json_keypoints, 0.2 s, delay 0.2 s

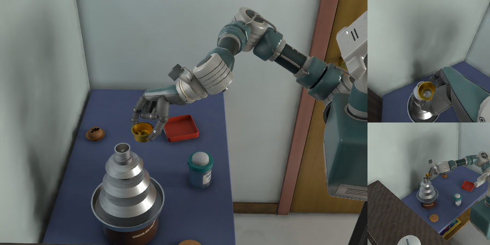R 569 142 370, 33 49 -80, 82 -57 -1, 29, tips 15 17 124, 15 77 125, 7 45 63, -10 43 56, -22 42 51. Base. Camera 322 929 1051, 14 -77 -63, -98 -19 0
{"arm": {"points": [529.5, 82.9, 466.2, 549.3, 155.9, 369.8, 589.6, 127.7, 369.3], "thumb": [14.6, 16.8, 123.9], "index": [14.8, 77.2, 125.3], "middle": [6.6, 44.8, 63.1], "ring": [-10.0, 43.1, 55.6], "little": [-21.9, 41.8, 50.5]}, "base": [0.0, 0.0, 0.000]}

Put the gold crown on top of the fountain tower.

{"arm": {"points": [581.8, 92.6, 450.7, 608.4, 160.7, 354.0, 636.5, 141.2, 354.0], "thumb": [15.9, 28.9, 122.3], "index": [16.1, 65.0, 123.6], "middle": [6.6, 44.9, 63.1], "ring": [-10.3, 42.5, 55.8], "little": [-21.4, 41.3, 50.9]}, "base": [0.2, 0.1, 0.000]}
